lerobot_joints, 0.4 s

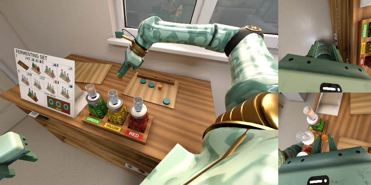R joints 111 70 -97 113 123 -67 3, 507 -250 235, 34 49 -80, 82 -57 0, 22. L joints 124 39 -115 130 114 -85 118, 403 149 168, 17 2 -98, 9 -100 0, 40. Torso joints 302. Base. Head -40 45. Camera 143 -52 520, 54 -45 -71, -64 -77 0
{"right_j1.pos": 110.8, "right_j2.pos": 70.1, "right_j3.pos": -96.9, "right_j4.pos": 112.8, "right_j5.pos": 122.9, "right_j6.pos": -66.8, "right_j7.pos": 3.3, "right_grip.pos": 20, "left_j1.pos": 124.3, "left_j2.pos": 38.7, "left_j3.pos": -115.4, "left_j4.pos": 129.8, "left_j5.pos": 114.2, "left_j6.pos": -84.6, "left_j7.pos": 118.1, "left_grip.pos": 37, "t1.pos": 302.1, "forward.pos": 0.0, "left.pos": 0.0, "turn_left.pos": 0.0, "pan.pos": -40.0, "tilt.pos": 45.1}

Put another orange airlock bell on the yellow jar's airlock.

{"right_j1.pos": 114.4, "right_j2.pos": 65.9, "right_j3.pos": -95.0, "right_j4.pos": 117.5, "right_j5.pos": 134.6, "right_j6.pos": -72.2, "right_j7.pos": -3.7, "right_grip.pos": 17, "left_j1.pos": 124.3, "left_j2.pos": 38.7, "left_j3.pos": -115.4, "left_j4.pos": 129.8, "left_j5.pos": 114.1, "left_j6.pos": -84.6, "left_j7.pos": 118.1, "left_grip.pos": 37, "t1.pos": 302.4, "forward.pos": 0.2, "left.pos": 0.0, "turn_left.pos": 0.0, "pan.pos": -39.9, "tilt.pos": 45.1}
